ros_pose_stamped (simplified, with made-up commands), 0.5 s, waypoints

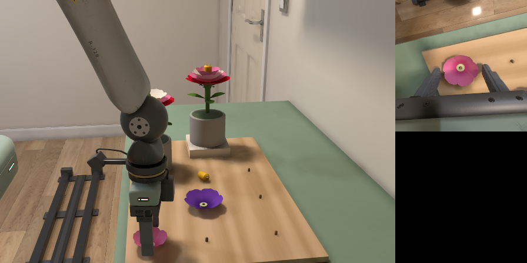R 444 -119 820, 0 0 -100, 13 99 0, 75. Base. Camera 455 -760 1275, 11 92 -37, 99 -12 0
pose: {position: {x: 0.4442, y: -0.1194, z: 0.8202}, orientation: {x: 0.067, y: 0.998, z: 0.001, w: 0.001}}
gripper: {position: 0.0750}
base: {forward: 0.0000, left: 0.0000, turn_left: 0.000}

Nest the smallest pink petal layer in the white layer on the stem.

pose: {position: {x: 0.4442, y: -0.1194, z: 0.8189}, orientation: {x: 0.067, y: 0.998, z: 0.001, w: 0.001}}
gripper: {position: 0.0570}
base: {forward: 0.0000, left: 0.0001, turn_left: 0.000}
